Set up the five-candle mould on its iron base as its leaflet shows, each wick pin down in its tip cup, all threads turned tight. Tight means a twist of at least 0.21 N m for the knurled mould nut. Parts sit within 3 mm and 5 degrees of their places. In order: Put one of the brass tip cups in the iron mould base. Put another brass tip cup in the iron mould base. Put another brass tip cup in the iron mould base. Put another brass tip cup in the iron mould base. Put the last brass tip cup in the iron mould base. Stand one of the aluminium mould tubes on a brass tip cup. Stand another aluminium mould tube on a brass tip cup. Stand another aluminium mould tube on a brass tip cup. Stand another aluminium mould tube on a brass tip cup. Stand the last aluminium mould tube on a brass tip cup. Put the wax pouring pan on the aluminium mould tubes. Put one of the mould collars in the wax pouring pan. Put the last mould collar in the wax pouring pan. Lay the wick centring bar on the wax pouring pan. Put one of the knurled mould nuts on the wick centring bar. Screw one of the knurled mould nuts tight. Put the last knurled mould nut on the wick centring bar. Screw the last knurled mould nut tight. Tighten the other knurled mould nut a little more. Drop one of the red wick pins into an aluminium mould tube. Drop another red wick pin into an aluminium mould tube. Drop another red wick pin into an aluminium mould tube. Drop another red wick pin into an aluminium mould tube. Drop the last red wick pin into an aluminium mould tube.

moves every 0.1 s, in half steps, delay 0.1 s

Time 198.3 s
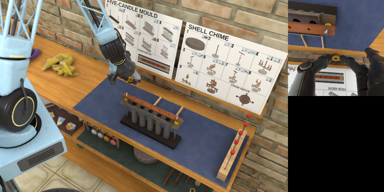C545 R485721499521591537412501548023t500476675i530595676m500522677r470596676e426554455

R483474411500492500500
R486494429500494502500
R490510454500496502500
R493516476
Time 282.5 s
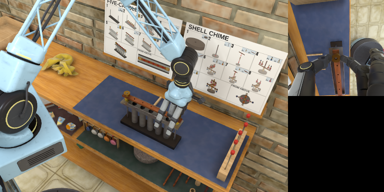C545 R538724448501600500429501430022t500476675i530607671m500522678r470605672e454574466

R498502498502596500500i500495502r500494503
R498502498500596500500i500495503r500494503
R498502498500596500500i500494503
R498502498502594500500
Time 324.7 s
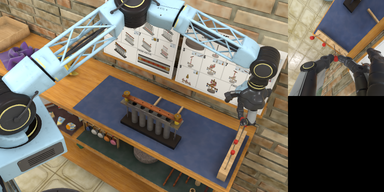C545 R597708432501600504493496600008t500483675i530600674m500514678r470603673e488611464

R402462543502508502500i500497501
R398462545500508502500
R398464545500508502500
R396462545500508502500
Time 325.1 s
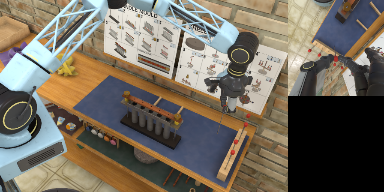C545 R578700440501600505498495600008t500483675i530595676m500514678r470603673e471599474

R396464543500508504500
R396464543500508504500
R396464543500508502500
R396464543500510502500
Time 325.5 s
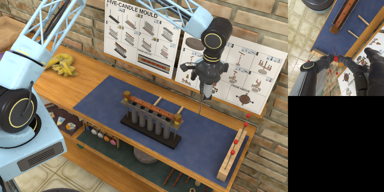C545 R557693449501600506504494600008t500483675i530594676m500514678r470603673e451588481

R394466541500510502500
R394470537500508502500
R390470536500508502500e409488521
R389474532500508502500e409494519
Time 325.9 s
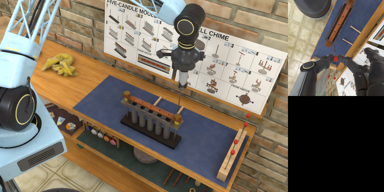C545 R536686457501600507511493599008t500483675i530594676m500514678r470603673e428580485

R397482529500508504500
R409490523500506504500
R437502515498504502500
R460510508498504502500
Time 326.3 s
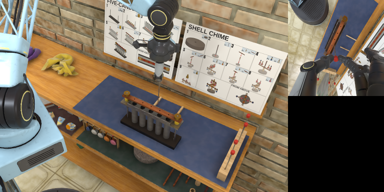C545 R515682463501600508516492598008t500483675i530594676m500514678r470603673e407575486

R482512503
R494508500
R496504498
hold
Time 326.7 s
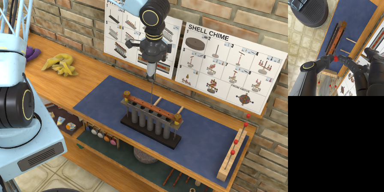C545 R510684464500600507518493598008t500483675i530594676m500514678r470603673e402576487

hold
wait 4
R498500500
R498502500500500498500
R496504502500500496500
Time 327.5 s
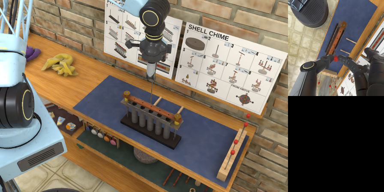C545 R510684464500600507518493598008t500483675i530594676m500514678r470603673e402576487

R494506502500500494500
R494508502
R496510500
R498512500
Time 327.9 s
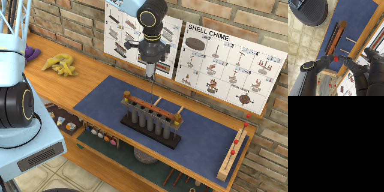C545 R509685465503600507518493598008t500483675i530594676m500514678r470603673e400577487

R498512498
R496512498
R496512498
R498510500
